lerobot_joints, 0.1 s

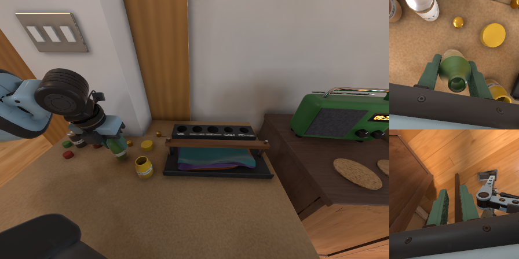R joints 141 111 -82 144 -76 105 -56, 268 -429 62, 1 0 -100, -100 -1 -1, 20. L joints 141 82 -88 131 87 -94 68, 436 384 70, 24 9 -97, 33 -94 -1, 41. Torso joints 222. Base. Head 22 38. Camera 250 32 372, 73 29 -62, 37 -93 0
{"right_j1.pos": 140.9, "right_j2.pos": 110.8, "right_j3.pos": -82.2, "right_j4.pos": 144.0, "right_j5.pos": -76.4, "right_j6.pos": 104.8, "right_j7.pos": -55.7, "right_grip.pos": 18, "left_j1.pos": 140.6, "left_j2.pos": 82.3, "left_j3.pos": -88.4, "left_j4.pos": 131.4, "left_j5.pos": 86.6, "left_j6.pos": -94.2, "left_j7.pos": 67.7, "left_grip.pos": 38, "t1.pos": 222.0, "forward.pos": 0.0, "left.pos": 0.0, "turn_left.pos": 0.0, "pan.pos": 21.9, "tilt.pos": 38.0}

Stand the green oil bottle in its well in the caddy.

{"right_j1.pos": 142.3, "right_j2.pos": 110.6, "right_j3.pos": -83.3, "right_j4.pos": 144.0, "right_j5.pos": -76.5, "right_j6.pos": 105.3, "right_j7.pos": -55.5, "right_grip.pos": 18, "left_j1.pos": 146.1, "left_j2.pos": 79.0, "left_j3.pos": -90.1, "left_j4.pos": 129.4, "left_j5.pos": 89.7, "left_j6.pos": -96.3, "left_j7.pos": 68.5, "left_grip.pos": 32, "t1.pos": 221.9, "forward.pos": 0.0, "left.pos": 0.0, "turn_left.pos": 0.0, "pan.pos": 21.9, "tilt.pos": 38.0}
